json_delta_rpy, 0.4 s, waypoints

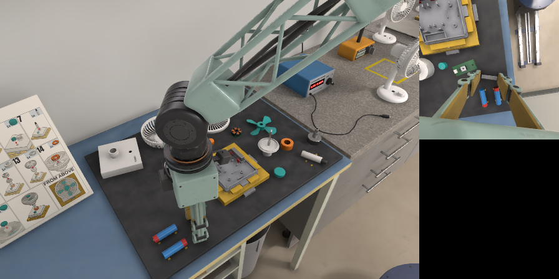R 671 -573 43, 0 0 -100, 30 96 0, 55. Camera 850 -235 689, -40 -60 -69, -82 57 -2

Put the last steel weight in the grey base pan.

{"arm": {"position": {"x": 0.0, "y": 0.1, "z": 0.0}, "grip": 0.24}}
